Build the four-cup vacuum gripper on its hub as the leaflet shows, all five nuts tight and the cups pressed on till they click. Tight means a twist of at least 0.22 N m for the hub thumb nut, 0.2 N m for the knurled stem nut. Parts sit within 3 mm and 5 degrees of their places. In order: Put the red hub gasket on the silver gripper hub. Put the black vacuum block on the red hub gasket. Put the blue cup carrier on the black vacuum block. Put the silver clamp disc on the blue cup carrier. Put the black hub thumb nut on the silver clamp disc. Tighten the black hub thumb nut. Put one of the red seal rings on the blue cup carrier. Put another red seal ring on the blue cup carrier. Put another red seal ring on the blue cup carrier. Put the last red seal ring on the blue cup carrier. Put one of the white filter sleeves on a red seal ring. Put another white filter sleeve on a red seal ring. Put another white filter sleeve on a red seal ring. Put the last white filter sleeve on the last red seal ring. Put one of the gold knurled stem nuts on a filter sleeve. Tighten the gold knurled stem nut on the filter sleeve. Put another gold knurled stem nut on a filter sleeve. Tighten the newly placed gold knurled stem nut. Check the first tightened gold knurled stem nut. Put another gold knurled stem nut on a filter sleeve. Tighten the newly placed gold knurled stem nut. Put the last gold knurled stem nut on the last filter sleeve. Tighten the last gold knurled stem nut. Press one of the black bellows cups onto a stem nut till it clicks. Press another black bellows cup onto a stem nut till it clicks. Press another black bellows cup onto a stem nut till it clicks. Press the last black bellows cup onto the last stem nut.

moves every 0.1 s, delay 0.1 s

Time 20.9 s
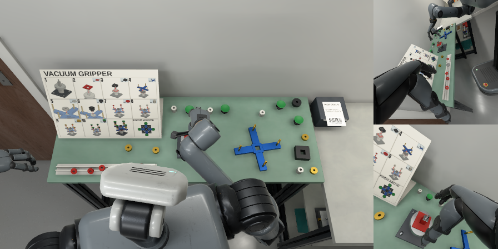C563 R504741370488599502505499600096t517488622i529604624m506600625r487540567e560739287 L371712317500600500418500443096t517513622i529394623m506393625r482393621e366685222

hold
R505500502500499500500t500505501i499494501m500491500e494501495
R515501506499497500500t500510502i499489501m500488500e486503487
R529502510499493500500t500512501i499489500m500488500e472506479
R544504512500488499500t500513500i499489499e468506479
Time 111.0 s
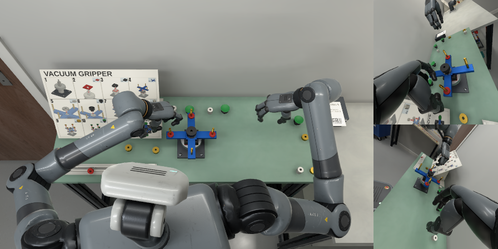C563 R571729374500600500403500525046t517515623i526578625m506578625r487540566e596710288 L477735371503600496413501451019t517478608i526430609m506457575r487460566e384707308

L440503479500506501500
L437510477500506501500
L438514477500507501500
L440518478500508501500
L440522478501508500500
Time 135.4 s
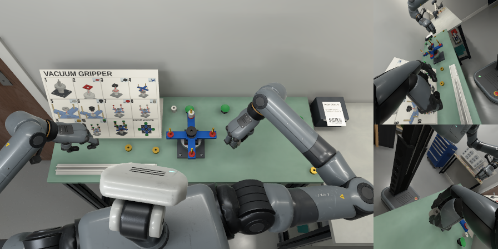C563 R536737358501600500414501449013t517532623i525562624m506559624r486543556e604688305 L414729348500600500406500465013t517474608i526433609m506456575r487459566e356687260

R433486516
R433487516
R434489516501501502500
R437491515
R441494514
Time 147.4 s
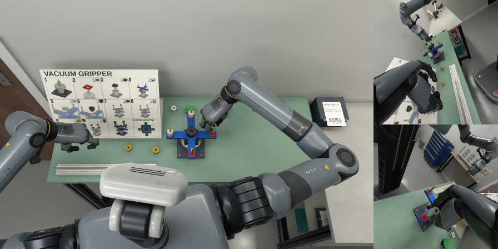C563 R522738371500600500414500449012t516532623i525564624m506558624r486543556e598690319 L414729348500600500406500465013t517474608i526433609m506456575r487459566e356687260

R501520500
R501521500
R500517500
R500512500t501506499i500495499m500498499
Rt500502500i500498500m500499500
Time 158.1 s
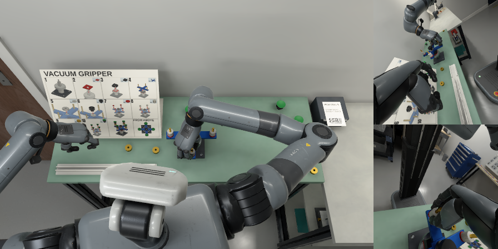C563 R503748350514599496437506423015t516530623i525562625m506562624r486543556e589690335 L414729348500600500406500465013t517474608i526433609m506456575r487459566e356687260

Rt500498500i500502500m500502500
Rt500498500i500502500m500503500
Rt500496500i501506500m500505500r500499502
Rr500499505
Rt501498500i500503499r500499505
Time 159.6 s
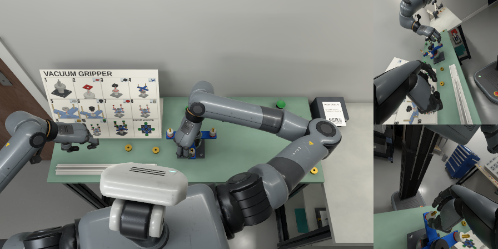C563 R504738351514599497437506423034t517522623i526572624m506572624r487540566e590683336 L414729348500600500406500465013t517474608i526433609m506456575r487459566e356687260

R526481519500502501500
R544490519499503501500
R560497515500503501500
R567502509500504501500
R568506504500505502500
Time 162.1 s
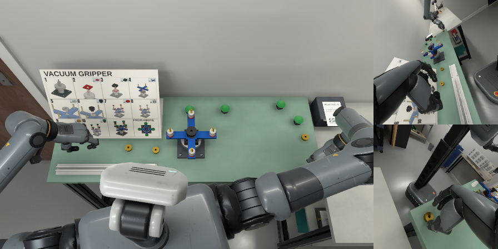C563 R622771343500600500414500449038t517519623i526574624m506574624r487540566e603660312 L414729348500600500406500465013t517474608i526433609m506456575r487459566e356687260

hold
R500500500
R500502500
R500509500
R499515499t500504500i500498500m500498500
R500516499t500506500i500496500m500496500
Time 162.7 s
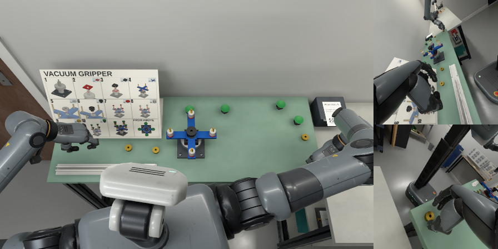C563 R622774343499600500414499449037t517520623i526574624m506573624r487540566e604664312 L414729348500600500406500465013t517474608i526433609m506456575r487459566e356687260

R500513500m500496500
R500507500t500504500i500496500m500496500
Rt500504500i500497500m500496500
Ri500496500m500496500
Rt500504500m500496500
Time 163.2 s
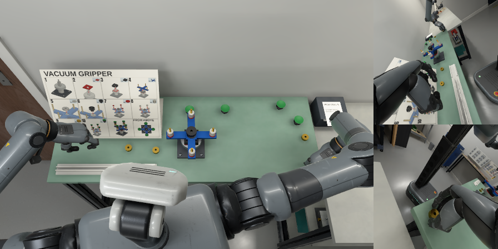C563 R622778343500600500414500449025t517526624i525568624m506567624r487540566e604667312 L414729348500600500406500465013t517474608i526433609m506456575r487459566e356687260

Rt500504500i500497500m500496500
Rt500504500i500497500m500496500
Rt500499500i500497500m500501500
Rt500499500i500496501m500501500
Rt500504499i500501500m500498499
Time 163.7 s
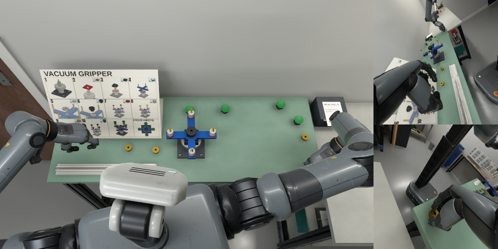C563 R622778343500600500414500449022t517527624i525564625m506566625r487540566e604666312 L414729348500600500406500465013t517474608i526433609m506456575r487459566e356687260

Rt500510498i500499499m500495499r500500499
R500499501t501515496i500497498m500493498r500500497
R499488501t501513497m500494498
R495475502i500495499m500493498r500500497
R482463507t501512497m500492497r500500497
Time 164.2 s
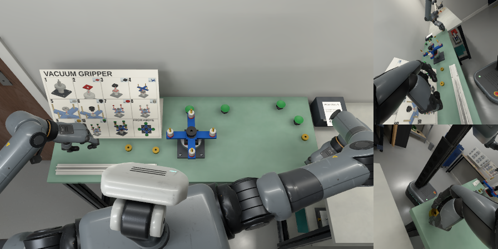C563 R621772344500600500414500449019t517530623i525565624m506565625r487540563e604661312 L414729348500600500406500466013t517474608i526433609m506456575r487459566e356687260

R466456513500499500500i500494499r500500497
R453458518r500500497
R446464521i500496499r500500497
R442470523 L500500500
R441473523500499501500r500501498
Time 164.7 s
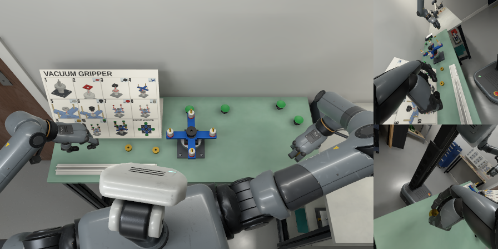C563 R596752353500600500414500449018t517530623i525563624m506565625r487540559e597641312 L414729348500600500406500465013t517474608i526433609m506456575r487459566e356687260

R440476524
R440478524500499501500
R439480525r500501499
R438481525500499500500
R438483525
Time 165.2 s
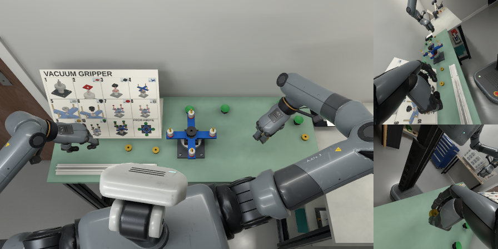C563 R563740366501600500415500447018t517530623i525563624m506565625r487542557e598642313 L414729348500600500406500465013t517474608i526433609m506456575r487459566e356687260

R439484524
R439485525
R438487525500500501500e499554528
R437488526
R437489526501499501500
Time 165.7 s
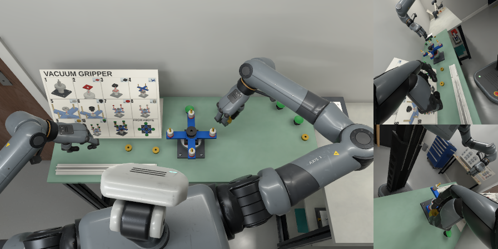C563 R529733379501600499416500446018t517530623i525563624m506565625r487542557e598669326 L414728348500600500406500466013t517474608i526433609m506456575r487459566e356687260

R440492524
R446495521
R459499516
R472504511
R487509505
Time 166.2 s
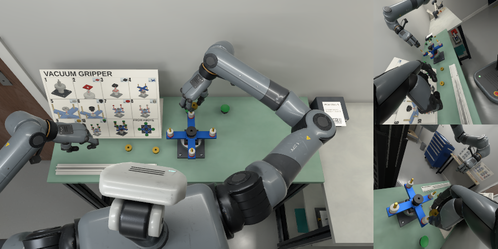C563 R503731389501600500417500445018t517530623i525563624m506565625r487542557e584684343 L413729348500600500406500465013t517474608i526433609m506456575r487459566e356687260

R497512501
R501510500
hold
hold
hold
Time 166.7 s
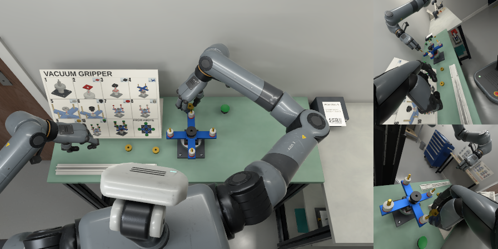C563 R502735389500600500417500445018t517530623i525563624m506565625r487542557e583686343 L414729348500600500406500465013t517474608i526433609m506456575r487459566e356687260

hold
hold
R503504499501500500500
R504507498
R503509498501500500500
R501508499
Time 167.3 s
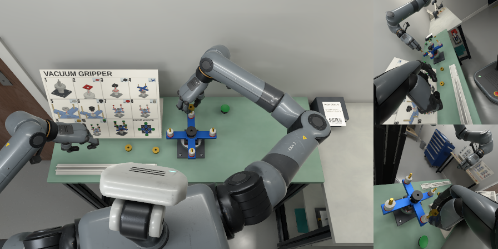C563 R503737389500600501417501445018t517530623i525563624m506565625r487542557e584686342 L414729348500600500406500466013t517474608i526433609m506456575r487459566e356687260

R500505500
hold
hold
hold
R500505500
R500510500
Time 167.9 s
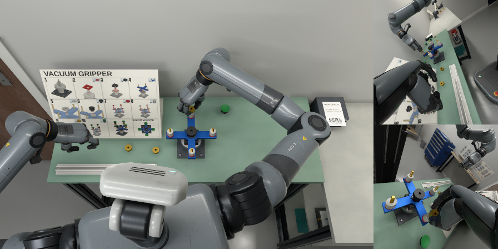C563 R503739389500600502417501445018t517530623i525563624m506565625r487542557e584687342 L414729348500600500406500465013t517474608i526433609m506456575r487459566e356687260

R500510500e499500501
R500507500t500509498i500497499m500493497r500501499
Rt500503499i500499499m500498499r500501500
Rt500499500i500501500m500501500r500499500
R500502500500500499500t500499500i500502501m500502501r500499501
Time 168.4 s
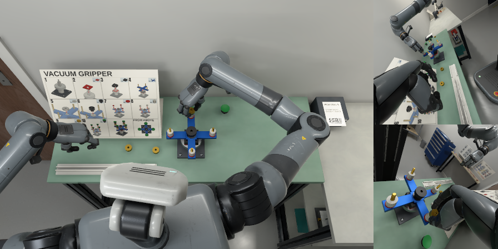C563 R503742389500600502417501445019t517529624i525563624m506565624r486543557e584687342 L414729347500600500406500466013t517474608i526433609m506456575r487459566e356687260

Rt500499500i500503501m500503501
R500501500t500498500i500503500m500503500
R500501500499500500500t500494500i501506500m500505500r500500501
R499501500t500491500i501508500m500508500r500499505
R499500500499500501500i501507500r500498506
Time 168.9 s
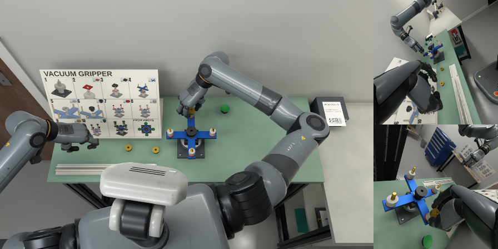C563 R503743389501600501417501445029t517524624i526569625m506570625r487542558e583688342 L414729348500600500406500465013t517474608i526433609m506456575r487459566e356687260

R499500500r500499506
Ri500502500m500501499r500500505
hold
Rr500500502
R503500499
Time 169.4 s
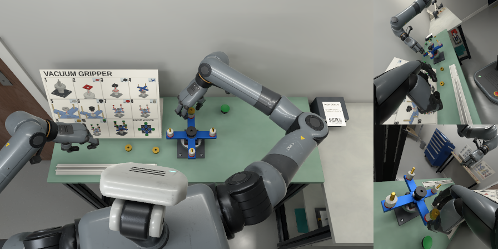C563 R503743389500600500417500445040t517518624i526575625m506575624r487540566e583688342 L414729348500600500406500465013t517474608i526433609m506456575r487459566e356687260

R519500496
R532500494
R518500499
R496500510m500494499
R485501518m500492499
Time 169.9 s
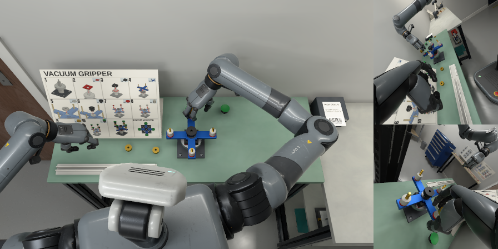C563 R510743387499600500417500445044t517518624i526575625m506582625r487540567e586687340 L414728347500600500406500465013t517474608i526433609m506456575r487459566e356687260

R485500524m500490499
R491500527m500489498
R493500524m500491499
R481500504i499490499m500499500
R471501480i499491499m500503501
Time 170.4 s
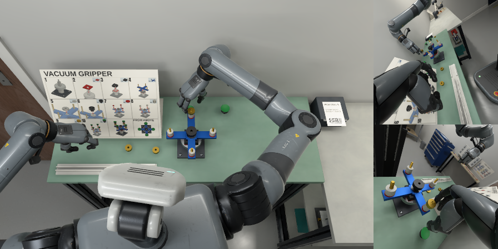C563 R503743397500600500417500445040t517518624i526578625m506571624r487540567e577690347 L413729348500600500406500465013t517474608i526433609m506456575r487459566e356687260

R488500461i500497500m500505501e516496487
R516499457i500501500m500503500e532485475
R538499479t502502500
R542500504t504508500
R521500518499500500500t501503500
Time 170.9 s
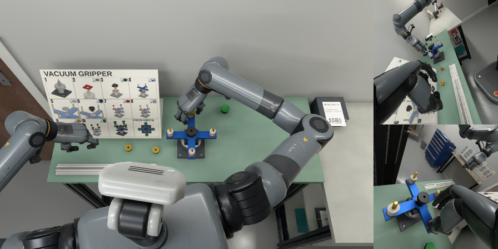C563 R508743384500600501417500445041t516517624i526574624m506575624r487540567e588685338 L414729347500600500406500466013t517474608i526433609m506456575r487459566e356687260

R494501518t500501500
R482500520
R483500526t500499500
R490501528m500492499 L499501502
R494501525m500494499 L502500502
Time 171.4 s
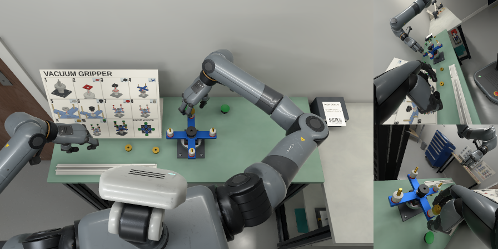C563 R505743393500600499417500444043t517519624i527580625m506577625r487540567e580689345 L413729347500600500406500465013t517474608i526433609m506456575r487459566e356687260

R483500504i499492500m500499500
R471500479i499492500
R488499461i500498500
R515499458m500501500e532487474
R537500479i500501500
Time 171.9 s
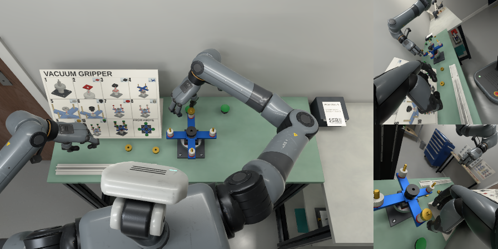C563 R499743387500600501417501445045t512513624i526574625m506574624r487540567e584688342 L413729348500600500406500465013t517474608i526433609m506456575r487459566e356687260

R543500504t505508500i500501500
R522500517t501503500
R494501518t500501500
R481500520
R482500527
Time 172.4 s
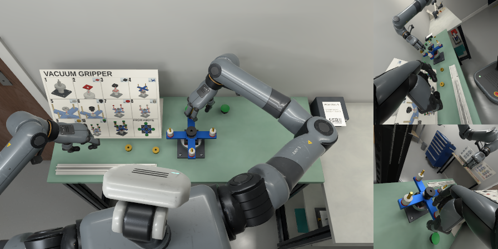C563 R509743388499600499417499444043t517519624i526575625m506581625r487540567e584688341 L415728347500600500406500466013t517474608i526433609m506456575r487459566e356687260

R489502528m500492499 L498501502
R493501525m500494499
R483500504i499493500m500499500 L503500501
R472500478i499493500
R488499460i500498500e518496486
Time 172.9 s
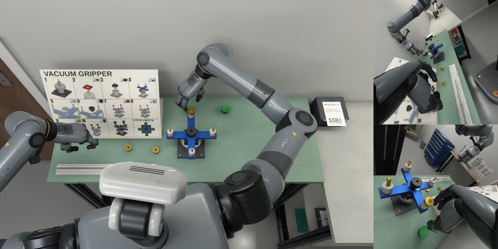C563 R499744395500600500417500444040t517519624i526575625m506574624r487540567e577691347 L414729348500600500406500465013t517474608i526433609m506456575r487459566e356687260

R516499458i500501500e533486474
R538500479i500501500
R542500504t505508500i500501500
R521500517t501503500
R494501518t500501500
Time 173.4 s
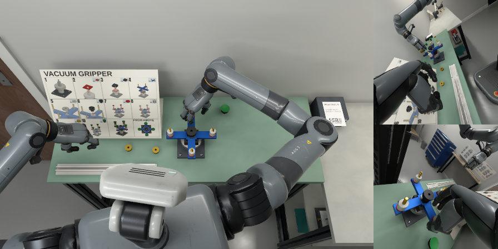C563 R512744386500600501417500445040t517518624i526575625m506575625r487540567e588686338 L414728347500600500406500466013t517474608i526433609m506456575r487459566e356687260

R482500520
R483499526
R490501528m500492499 L499501502
R494501525m500494499
R483501504i499492499m500499500
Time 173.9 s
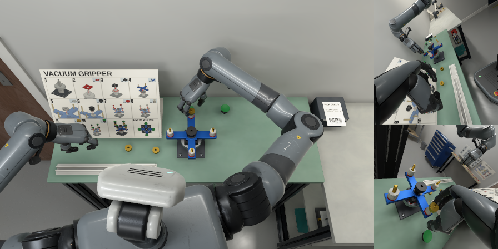C563 R504744396500600499417500444043t517519624i527581625m506575625r487540567e578690346 L413729347500600500406500465013t517474608i526433609m506456575r487459566e356687260

R471500479i499492499m500501500
R487499460i500498500e517495487
R516499457i500501500
R538500479t503501500 L501499499
R543500503t506508500
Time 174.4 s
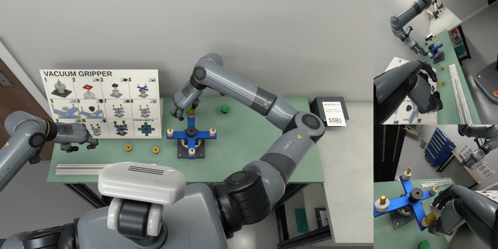C563 R502744383500600500417500444044t514514624i526574625m506575625r487540567e587687339 L413729348501600500406500465013t517474608i526433609m506456575r487459566e356687260

R522499517t502503500
R494501519t500501500
R481501520
R483500526
R490501528m500492499
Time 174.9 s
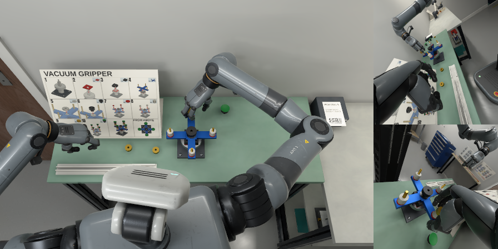C563 R506744391500600500417500444043t517519624i526576624m506581625r487540567e582689343 L414728347500600500406500466013t517474608i526433609m506456575r487459566e356687260

R494500525m500494499
R483500503i499492500m500499500
R471500479i499492500
R487500461i500498500e517496486
R512500456e531487475
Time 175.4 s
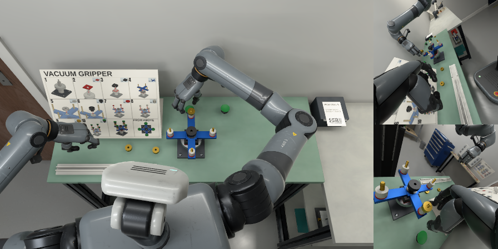C563 R497744391500600500417500444039t517519624i526574625m506574625r487540567e580691345 L414729348500600500406500465013t517474608i526433609m506456575r487459566e356687260

R517500469i500501500
Rt507509500i500501500
R501499498t502504500
hold
Rt499500500
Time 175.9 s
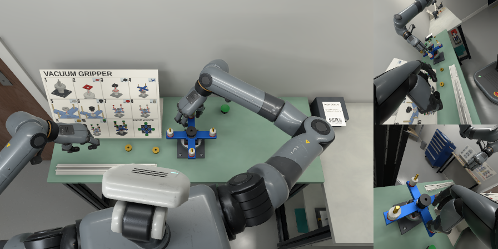C563 R502744381500600500417500445040t517519624i526575625m506575625r487540567e586688339 L414728347500600500406500466013t517474608i526433609m506456575r487459566e356687260

hold
R505500502
R510500507
R508500513
R499500518
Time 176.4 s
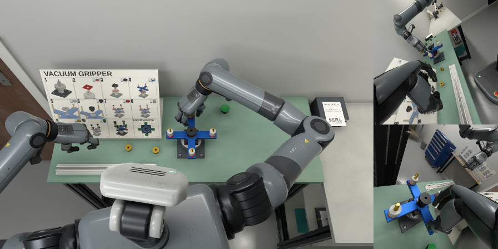C563 R504744383500600500417500445040t517519624i526575625m506575625r487540567e586688340 L414729347500600500406500465013t517474608i526433609m506456575r487459566e356687260

R494500516t500506500i500495500m500495500
R496499508
Ri500495500m500495500
Rt500505500i500495500m500495500
R501501499t500505500i500495500m500495500
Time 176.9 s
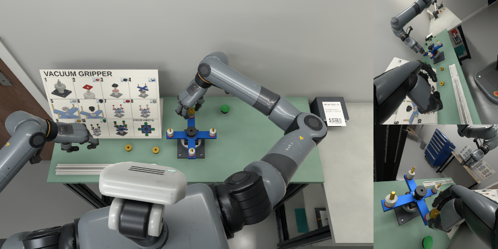C563 R503744389500600500417500445029t517524624i526570625m506569625r487540567e583689342 L414729348500600500406500465013t517474608i526433609m506456575r487459566e356687260

R500501500t500505500i500495500m500495500
Rt500500499i500495500m500495500
Ri500495500m500495500
R499500500500509500500i499495500m500500499
R500500500500524500500i499494500m500501499
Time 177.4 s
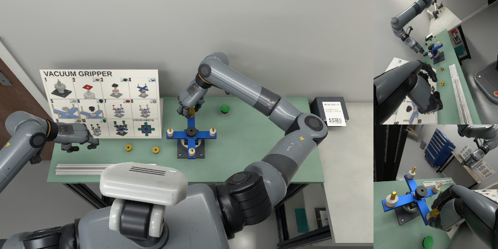C563 R503744388500600500416500446021t517525623i525562625m506563625r487540567e584689342 L414729348500600500406500465013t517474608i526433609m506456575r487459566e356687260

R500500500500535500500t501506499i500497499m500496498
R500500500501538501500t502518496i499492497m500489497r500500498
R500500501501539501500t503529490i499487494m500484494r500500497
R500500501500539500500t504534487i499484493m500482492
R500500501501539500500i499484493r500500497
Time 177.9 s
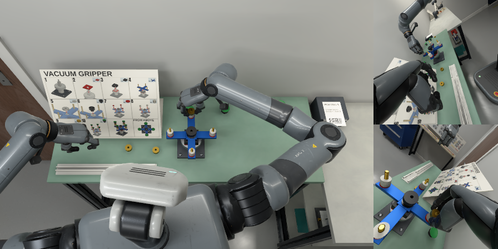C563 R502744388500600500400500509017t516528623i525560624m506563625r487540564e594683331 L414729347500600500406500465013t517474608i526433609m506456575r487459566e356687260

R500500501501539501500i499483494m500482492r500500497
R500500501501539501500t506533487
R500500501500539501500r500500497
R500500502500539501500t508530489i499486494m500482492
R500500502500539500500t509533486i499485493m500480490r500501497
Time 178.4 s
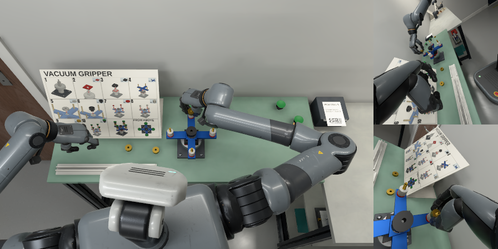C563 R502744388500600499431500572016t513528623i525559625m506563625r487540560e596688325 L414729347500600500406500465013t517474608i526433609m506456575r487459566e356687260

R501500502501540500500t510533486
R502500503501540500500t508534486i499484494m500477490r500501498
R504500503500540500500i499487495m500477489r500501498e476530513
R505500502500540500500i499490496m500476489
R507501502500535499500t502527488m500473487r500501499 L502499501
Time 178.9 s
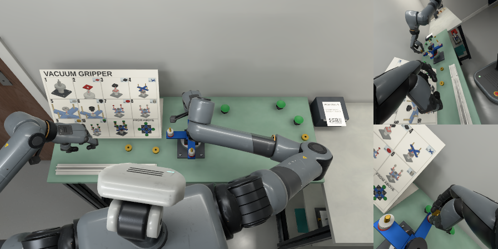C563 R500744389498600500495500600003t521537622i524549621m506564626r487542557e585706329 L413729347500600500406500465013t517474608i526433609m506456575r487459566e356687260

R507501500499524499500t500524489i499492496
R508501497498516498500t500523489i499489496m500478490 L504499499
R503499496501494500500t500522489i499487495 L504498497 B500500500
Rt501523488m500480490
Rt501524488i499486494m500481490 L502497496
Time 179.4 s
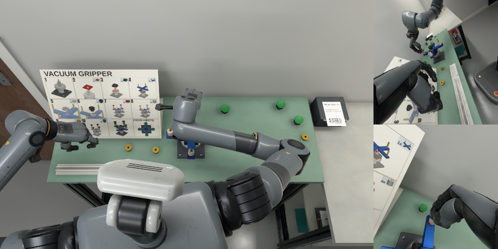C563 R500744391498600502517498598000t520542621i524552623m506558625r486543556e581710331 L413729348501600499406500465013t517474608i526433609m506456575r487459566e356687260

hold
R503499495m500480490
R505499494498499499500t500520490i499487494m500483491r500500501
R507499492497497498500t498506498i500499499m500494496r500499504
R508499491497496497500t496486502i501514501m500508498r500500507
